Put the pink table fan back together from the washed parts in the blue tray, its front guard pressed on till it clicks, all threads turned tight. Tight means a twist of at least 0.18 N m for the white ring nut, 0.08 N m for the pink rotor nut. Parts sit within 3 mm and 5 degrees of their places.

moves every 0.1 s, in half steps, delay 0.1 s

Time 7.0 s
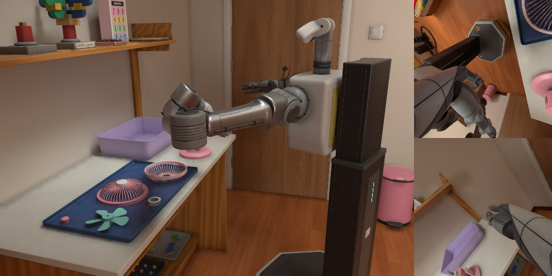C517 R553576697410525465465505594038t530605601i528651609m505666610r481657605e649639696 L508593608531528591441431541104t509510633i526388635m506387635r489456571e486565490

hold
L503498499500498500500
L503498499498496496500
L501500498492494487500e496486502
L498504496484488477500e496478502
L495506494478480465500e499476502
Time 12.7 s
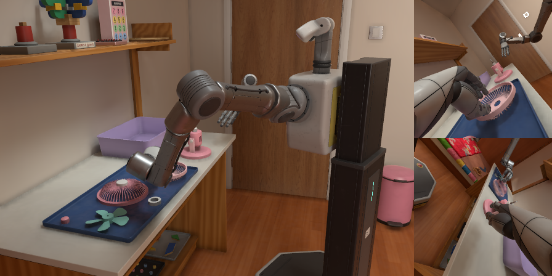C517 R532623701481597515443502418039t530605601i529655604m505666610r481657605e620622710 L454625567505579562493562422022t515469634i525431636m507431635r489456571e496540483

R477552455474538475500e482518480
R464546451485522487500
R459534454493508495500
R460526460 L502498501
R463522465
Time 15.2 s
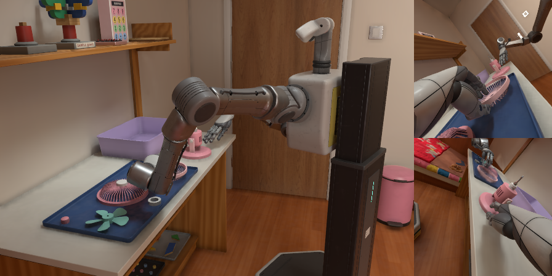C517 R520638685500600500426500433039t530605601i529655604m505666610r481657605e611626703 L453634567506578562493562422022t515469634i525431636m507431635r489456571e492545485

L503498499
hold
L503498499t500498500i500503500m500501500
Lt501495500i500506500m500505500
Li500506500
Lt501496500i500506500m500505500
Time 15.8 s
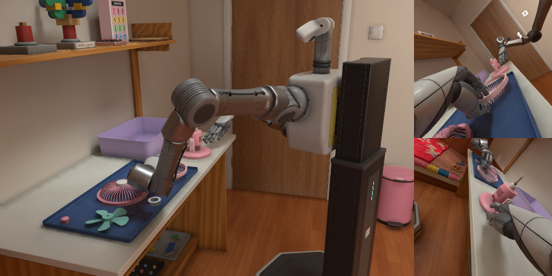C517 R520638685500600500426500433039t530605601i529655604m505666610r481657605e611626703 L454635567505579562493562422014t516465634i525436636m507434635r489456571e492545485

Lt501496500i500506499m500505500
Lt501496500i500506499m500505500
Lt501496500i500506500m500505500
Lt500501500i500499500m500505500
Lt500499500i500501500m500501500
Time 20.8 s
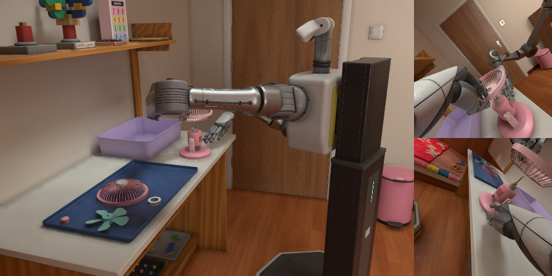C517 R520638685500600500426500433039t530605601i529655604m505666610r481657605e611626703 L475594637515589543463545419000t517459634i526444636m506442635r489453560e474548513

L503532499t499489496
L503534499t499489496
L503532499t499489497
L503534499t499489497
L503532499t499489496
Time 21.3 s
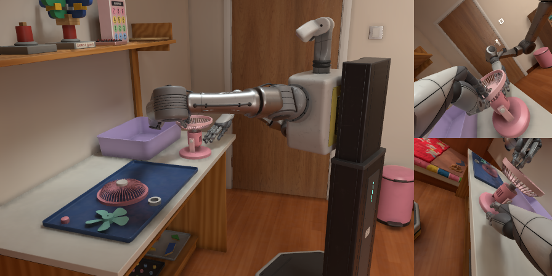C517 R520638685500600500426500433039t530605601i529655604m505666610r481657605e611626703 L475603637516589543463545419000t517459634i526444636m506442635r489453560e473553514

L503524499t499489496
L503514499t499489496
Lt499489496
Lt499489497
Lt499489497
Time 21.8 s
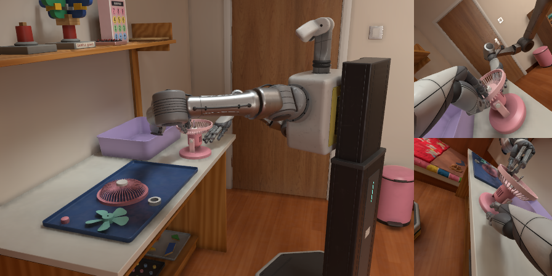C517 R520638685500600500426500433039t530605601i529655604m505666610r481657605e611626703 L475607637516589543463545419000t517459634i526444636m506442635r489453560e472555514

L503498499t499489496
Lt499489496
Lt499489496
Lt499489496
Lt499489496
Lt499492497i499504498m500503498
L502500501t500497499i500501499m500501499
Lt500500501i500499500m500499500
Lt500501500
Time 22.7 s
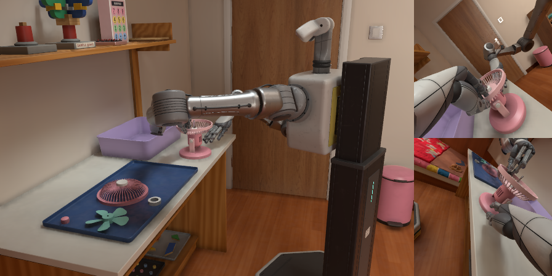C517 R520638685500600500426500433039t530605601i529655604m505666610r481657605e611626703 L475607637516589543463545419002t517460634i526443635m507441635r489453560e472555514

Li500499500m500499500
Lt500501499i500499500m500499500
Lt500503500i500497500m500497500
L504496501t499507500i500492500m500493500r500502503
Lt499509500i500489500m500491500r500501505
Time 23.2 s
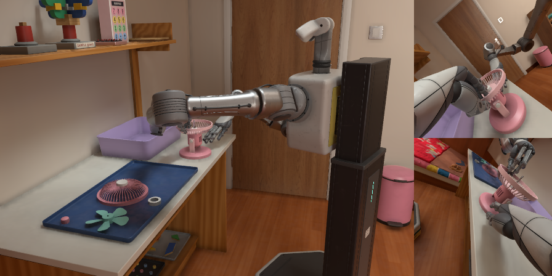C517 R520638685500600500426500433039t530605601i529655604m505666610r481657605e611626703 L475607637516589543463545419010t516464634i526439635m507437635r489453561e472555514

L503496499t498510500i500488500m500489500r500501506
L503490499t498510500i500488500m500489500r500501506
L503466499t498511500i500489500m500489500r500501505
L502442494t498510500i500490500m500490500r500502504
L497436466496496502500t499506500
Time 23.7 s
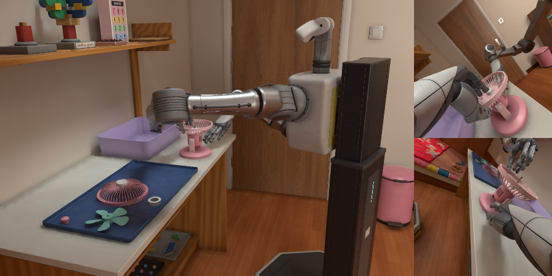C517 R520638685500600500426500433039t530605601i529655604m505666610r481657605e611626703 L475601637515589543463545419044t514480634i526420635m507420635r489456570e473552513

L489444434492494504500t500502500
L481466404488490504500r500500501
L476486386486490503500
L476500379486490503500
L476506379486488503500
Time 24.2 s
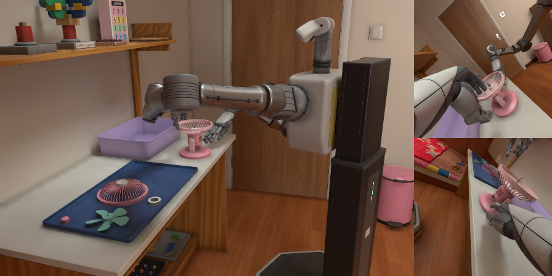C517 R520638685500600500426500433039t530605601i529655604m505666610r481657605e611626703 L469594612509593535469536412049t513482634i526417635m507417635r489457571e486540495

L476514379485488504500
L475518381483488503500
L475526381484488501500
L474532383484488501500
L474534383484490501500
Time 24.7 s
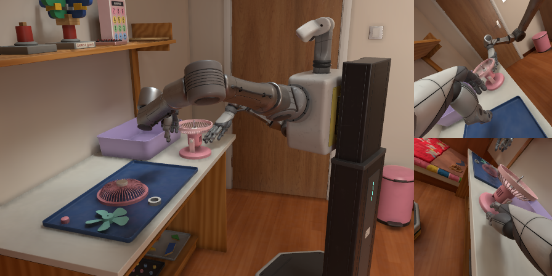C517 R520638685500600500426500433039t530605601i529655604m505666610r481657605e611626703 L462599581503597524479524405049t513482634i526417635m507417635r489457571e502531481

L476532384483490503500e541484475
L476536384483488503500e538488477
L476540386483488500500
L477552392483488500500
L479562400483488500500
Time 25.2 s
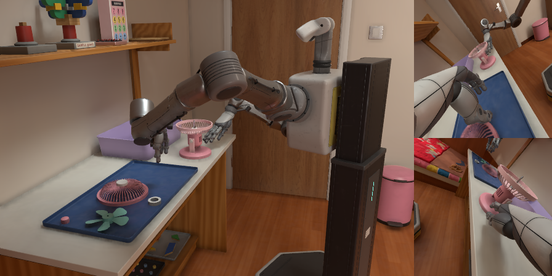C517 R520638685500600500426500433039t530605601i529655604m505666610r481657605e611626703 L455612548500600510490509401049t513482634i526417635m507417635r489457571e512527476

L480574409483488500500
L483580418486488500500
L489576442490492500500
L495562468492496502500
L501536488
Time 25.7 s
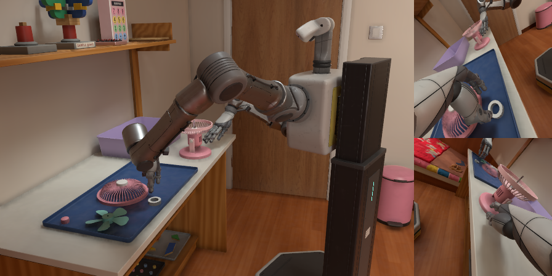C517 R520638685500600500426500433039t530605601i529655604m505666610r481657605e611626703 L451629532500600501497501400049t513482634i526417635m507417635r489457571e509529477

hold
hold
L502496501
hold
hold
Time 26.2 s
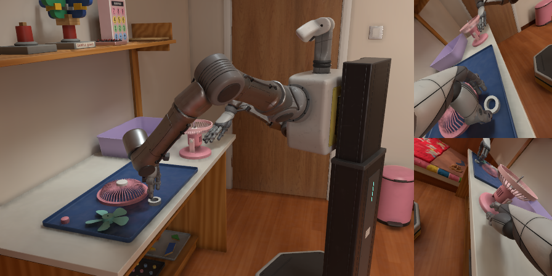C517 R520638685500600500426500433039t530605601i529655604m505666610r481657605e611626703 L451631532500600500497500400049t513482634i526417635m507417635r489457571e508529477

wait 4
L502496501
hold
hold
hold
L504518501
L506536499500498500500
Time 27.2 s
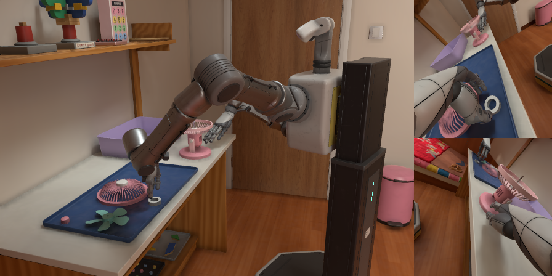C517 R520638685500600500426500433039t530605601i529655604m505666610r481657605e611626703 L451632532500600500497500400049t513482634i526417635m507417635r489457571e508530477

L504538498
L503530499
L503516499
hold
hold
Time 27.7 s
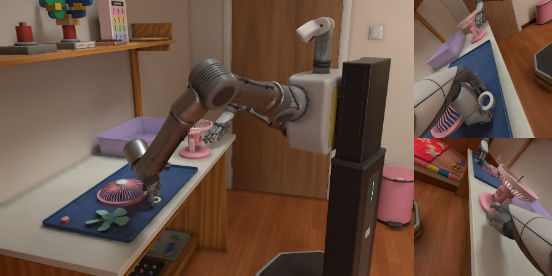C517 R520638685500600500426500433039t530605601i529655604m505666610r481657605e611626703 L451639532500600500498500400049t513482634i526417635m507417635r489457571e505532478

hold
Lt501496500i500504500m500503500
Lt501495500i500505500m500505500
Lt501495500i500505500m500505500
Lt501496500i500505500m500505500
Lt500499500i500505500m500505500
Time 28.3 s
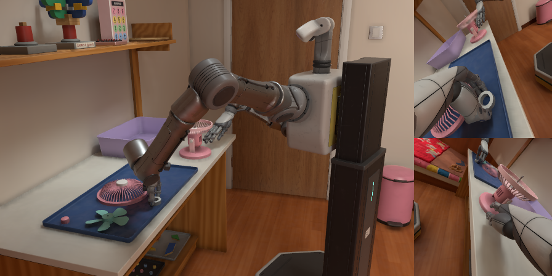C517 R520638685500600500426500433039t530605601i529655604m505666610r481657605e611626703 L451639532500600500498500400039t514477634i526422636m507422635r489457571e505532478

Lt500501500i499500500m500505500
Lt501493499i499503499m500502499r500500499
Lt501485497i499505498m500503498r500500497
Lt501485497i500506499
Lt501488498m500504499r500500497
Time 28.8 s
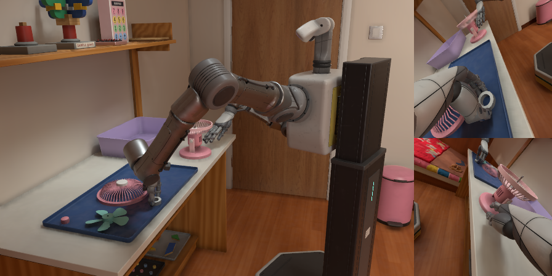C517 R520638685500600500426500433039t530605601i529655604m505666610r481657605e611626703 L451639532500600500498500400037t514476634i526423635m507424635r489457569e505532478

L504484501t501488498i499508499m500505499r500500497
L503458499t501488498r500500497
L502438501t501488497r500500497
L503430499t501487497i499508498m500505498r500499497
L503444499t501487497i499509498r500499497e521490490
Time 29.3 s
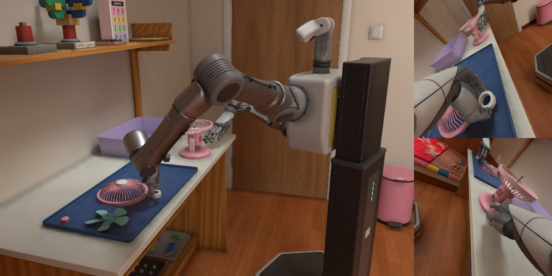C517 R520638685500600500426500433039t530605601i529655604m505666610r481657605e611626703 L451629532500600500498500400036t514476634i526423636m507425635r489456564e510528477

L503472499t501486497r500499497
L502492501t501484497i498510498m500505499
Lt501484497r500499498
L502498501t501484497
Lt501484496m500506498r500498499
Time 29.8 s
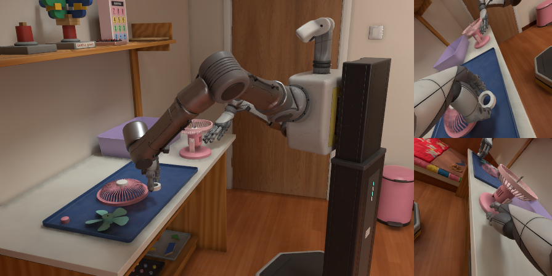C517 R520638685500600500426500433039t530605601i529655604m505666610r481657605e611626703 L451625532500600500498500400035t514475634i526423636m507425635r489455560e511527476

R501500498 L503492502t501483496
R494502491 L504470515502504497500t501483496
R489506485 L509444533502506494500t501484496
R491510489 L516426557497510501500t501484496
R498514496 L525418583492516512500t501484496
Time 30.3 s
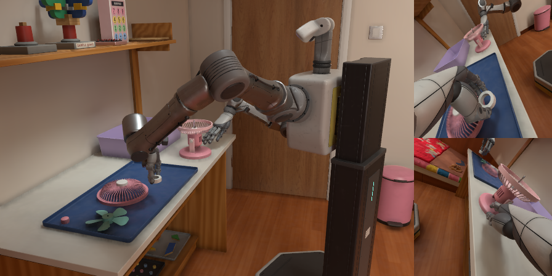C517 R518640683500600500426500433039t530605601i529655604m505666610r481657605e610627702 L453614541500600499492499400035t514475634i526423636m507425635r489453560e512526476

R502516501 L533424600486518524500t501484496
R503516502 L538436611482518536500t501484496
R502514501 L540454618482518548500t501484496e478500514
R503516499m500499501 L543466622485518553500t501484496e458516522
R501518498 L541474620491520552500t501484497
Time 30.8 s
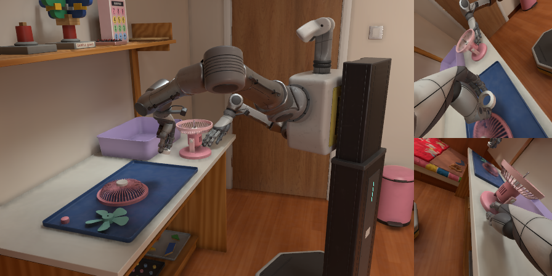C517 R518643683499600499426498433041t530605601i529655604m505669606r481657605e611629700 L460601567466593487481479404035t514475634i526423636m507425635r489453560e509525479

R501520498 L539476619496520548500t501484497
R501516498 L536478620503520538500t501484496
L535480619507520525500t501484496
Rm500492510 L532484619509522504500t501484496
Rm500491511 L530484618509522487500t501484496
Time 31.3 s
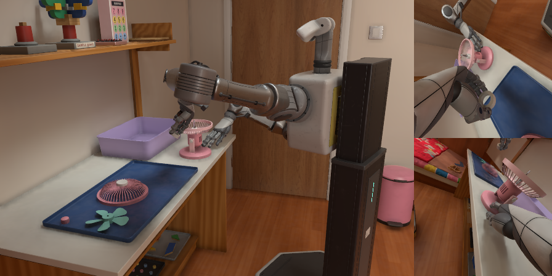C517 R518645683497600498426496433042t530605601i529655604m505672602r481657605e612630699 L468596599441580497470475408035t514475634i526423636m507425635r489453560e488537494

Rm500490512 L529486620508520471500t500484496e422552599
Rm500489513 L526486620504518459500t500484497
Rm500488514 L524488624499518448500t500484497i499511498
Rm500487514 L524492624494520445500t500484497
Rm500487515 L525496626490518447500t500483496
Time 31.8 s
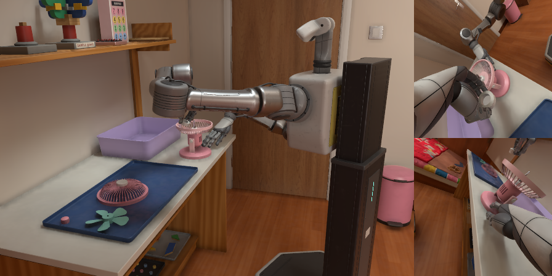C517 R518645683496600498426495433042t530605601i529655604m505670604r481657605e613630699 L476593631476597505449492415035t514476634i526423636m507425635r489453560e469551525

Rm500486516 L524498624488518453500t500483496
Rm500486516 L527506613489516466500t500483496
L525516595493512478500t500483496
Rm499485516 L515532556498508492500t500483496
L505542521t500483496i498511497m500505499
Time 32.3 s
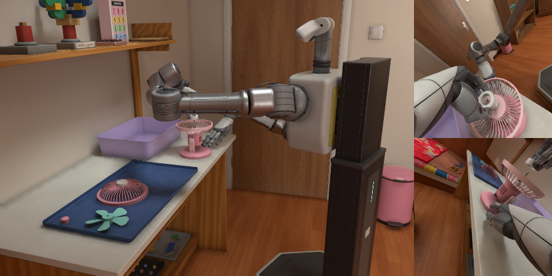C517 R518645683496600497426495433041t530605601i529655604m505670605r481657605e613630699 L483597657504600498437501423035t514475634i526423636m507425635r489453560e465562557

Rm499484517 L500530500502500501500t500483496
Rm500483517 L499512497t500483496
Rm500482518 Lt500483496
Rm500482518 Lt500483496
Rm500480519 L501498498t500483496
Lt500483496
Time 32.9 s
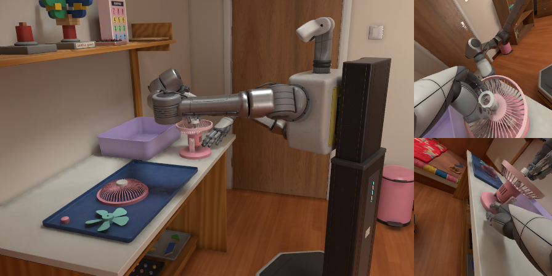C517 R518644683495600497426495433041t530605601i529655604m504669607r481657605e613630699 L483601657504600499437501423035t514476634i526423635m507425635r489453560e465564557

Rm500479519 Lt500483496
Rm501479520 Lt500483496
Rm501479520 Lt500483496
Rm501478520 Lt500483496
Lt500483496
Rm500477521 Lt500483496
Lt500483496
Rm501476521 L500500500t500483496
Lt500483496
Lt500483496
Rm501475521 Lt500483496
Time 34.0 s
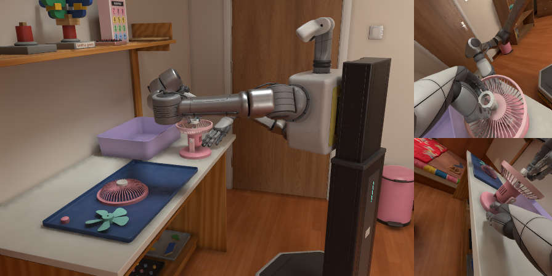C517 R517644682495600497426494433040t530605601i529655604m505667608r481657605e612630699 L483601657504600499437501423035t514476634i526423635m507425635r489453560e465564557

Rm501475522 Lt500483496
Lt500483496
Rm501474522 Lt500483496
Lt500483496
Rm501473523 Lt500483496
Lt500483496
Rm500472523 Lt500483496
Rm500472524 Lt500483496
Rm500471524 Lt500483496
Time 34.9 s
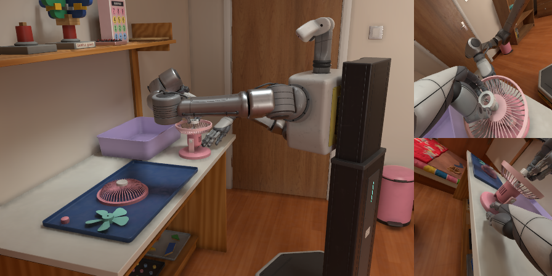C517 R517644682495600497426494433040t530605601i529655604m504667608r481657605e612630699 L483601657504600499437501423035t514476634i526423635m507425635r489453560e465564557

Lt500483496
Rm501471524 Lt500483496
Lt500483496
Lt500483496
Lt500483496
Rm501471524 Lt500483496
Lt500483496
Lt500483496
Lt500483496
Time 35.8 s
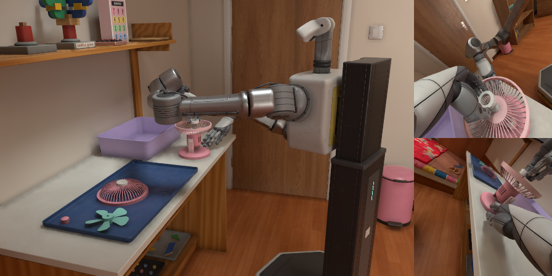C517 R518644683494600497426493433038t530605601i529655604m505663614r481657605e613630699 L483601657504600499437501423035t514476634i526423635m507425635r489453560e465564557

L498500496t500483496
Rm500476518 L496504495t500483496
L497514498t500483496
Rm500477517 L498524499t500483496
Rm500479516 L500530500t500483496
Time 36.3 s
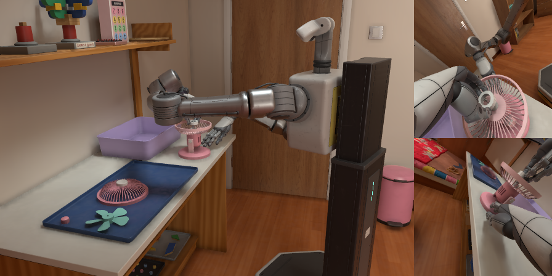C517 R517644683494600496426493433037t530605601i529655604m505662614r481657605e613630699 L482604656504600499437501423035t514476634i526423635m507425635r489453560e465566556

Rm500480516 L502530501t500483496
Rm500481515 L502524501t500483496
Rm500482515 L501518498t500483496
Rm500483514 Lt500483496
L503502499t500483496
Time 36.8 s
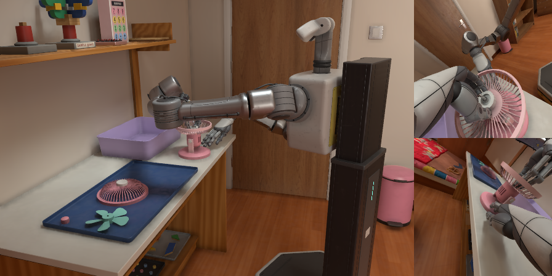C517 R518644683494600496426493433038t530605601i529655604m505663613r481657605e613630699 L482609656504600499437501423035t514476634i526424635m507426635r489453560e465568556

Rm499484513 Lt500483496
Rm499485513 Lt500483496i499510498
Rm499485513 Lt500483496
Rm499485513 Lt500482496
Rm499486513 Lt500482496
Rm499486512 Lt500482496
Rm499487512 L502502501500504500500t499483496m500504499
L502502501500524500500t499484496m500503499
Rm499487512 L503500502500550500500t499484497i498509498
Rm500488511 L503502502500582500500t499485497
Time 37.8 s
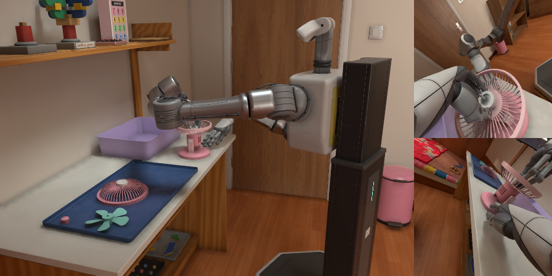C517 R518644683495600497426494433039t530605601i529655604m504664612r481657605e613630699 L482609656503600498425501434035t514476634i526424635m507425635r489453560e466570560

L506502502500604500500t499485497
Rm500488511 L506502502500612500500t499485497
Rm500488511 L506502502498614499500t499486497i499509498
Rm499489511 L506502502497616501500t499486497e537448613
L506502502499616502500t499486497e536418600
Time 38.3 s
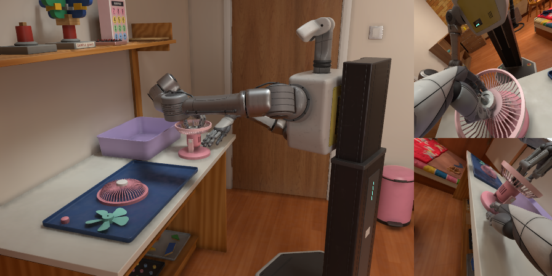C517 R518644683495600497426494433039t530605601i529655604m505665611r481657605e613630699 L483610656501600497403502526035t514476634i525424635m506426635r489453560e472565587

L506500499499614502500t499486497m501502500e540404586
L504500498499614502500t499486497e545398575
L503500499499616502500t499486497e551394567
Rm499489511 L503500499499616502500t499486497m500503499e556388553
L502500497499614502500t499487497e553394536
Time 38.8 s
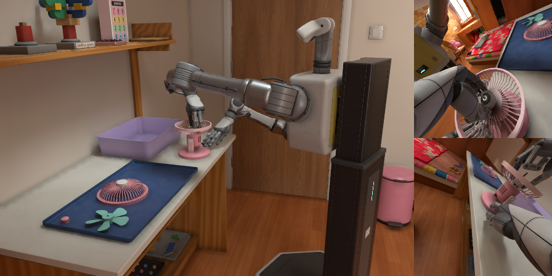C517 R518644683495600497426494433039t530605601i529655604m505665611r481657605e613630699 L483610656497600498481501598035t514475634i526422635m507424635r489453560e483538603

L501500496500614500500t498488498i499511498m500505499
L498500496500614500500t498488498e521438495
R499512497m500489511 L498500496500616500500t498488498
L497500498500616500500t498488497i498511498
L498500499500616500500t499487497
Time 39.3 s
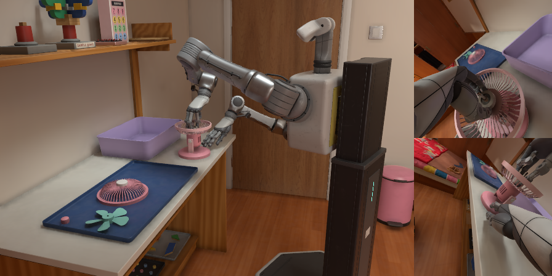C517 R518644683495600497426494433039t530605601i529655604m504665610r481657605e613630699 L483610655497600501567502574035t514475634i526422635m507424635r489453560e487521600

L497500501502614501500t499487497
L497500501502614501500t499488497
L497500501500614500500t499487497
L499500502501616498500t499487497
L499500502501616498500t499487498
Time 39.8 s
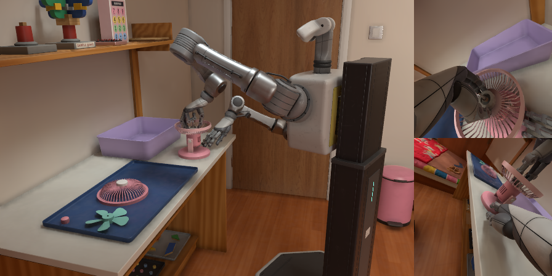C517 R518644683495600497426494433039t530605601i529655604m504665610r481657605e613630699 L482610655499600503598502481036t514475634i525423635m507424635r489453560e481514580

Rm500490510 L500500500501612498500t499487498
L502500501503594499500t499487497e474514414
L502500501503570499500t499487497
L503500502503540499500t499487497
Lt499487497
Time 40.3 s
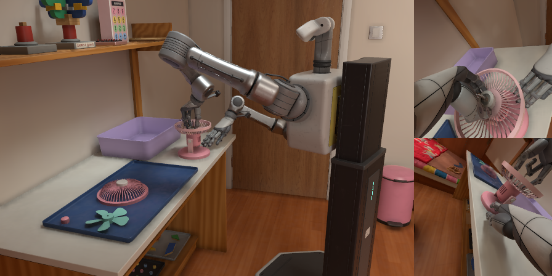C517 R518644683495600497426494433039t530605601i529655604m505665611r481657605e613630699 L481610655501600503561502421036t514476634i525423635m507425635r489453560e475516561

Lt499487497
Lt499486497
Lt499490498i499507499m500503499
L504498501499504497500t500496500i500502500m500501500
Lt500501500i500499500m500499500
Rm500491509 L504498501500498500500
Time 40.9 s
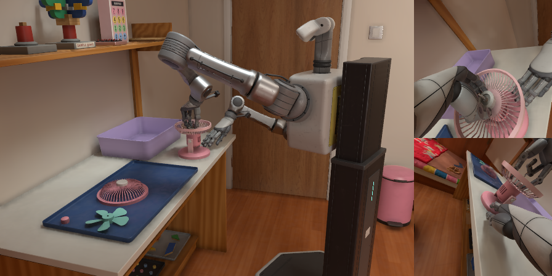C517 R518644683495600497426494433039t530605601i529655604m505665610r481657605e613630699 L482610655502600503559502419037t514477634i525423636m507424636r489453560e475516560

L504498501500490500500i500499500m500499500
L504498501500470500500t500501500i500499500m500499500
L503500499500448500500t500503500i500497500m500497500
Rm500490510 L503500499499422502500t499506500i500495500m500493500r500501503e520488577
L503498499497400501500r500503506
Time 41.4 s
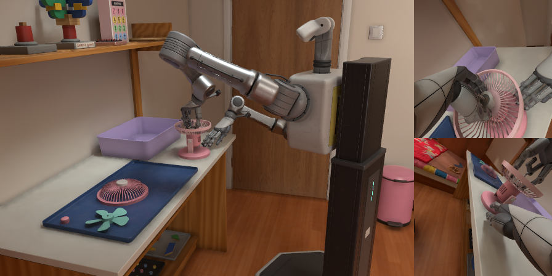C517 R518644683495600497426495433039t530605601i529655604m505666610r481657605e613630699 L482610655501600504583501444046t513481634i525418636m507419636r489453561e477515569

L504498501499388502500t500502500m500497500r500503507
L504500501499384502500r500502507e537508613
L503500499497384501500t500499500
L503498499497384501500r500500503
L501498498497384501500
